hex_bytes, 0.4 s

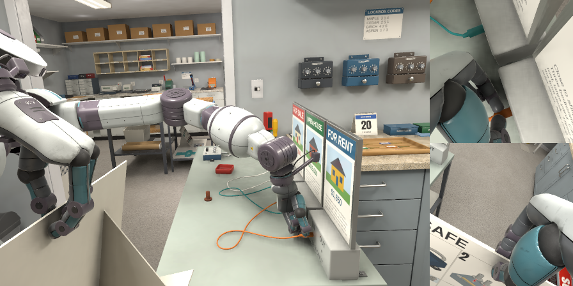R -213 187 363, -13 99 1, 97 13 -18, 0, tips 21 44 152, 28 60 153, 6 61 153. L 228 484 753, 24 75 -61, 4 -64 -77, 0, tips 23 -45 133, 27 -69 136, 9 -56 78. Base. Camera 517, -1 25 97, 100 5 0

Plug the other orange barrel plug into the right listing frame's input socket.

800800800800800800FFF8008008008008008008008008007B47D77EA800800800FFF800800800800800800800800800800800800
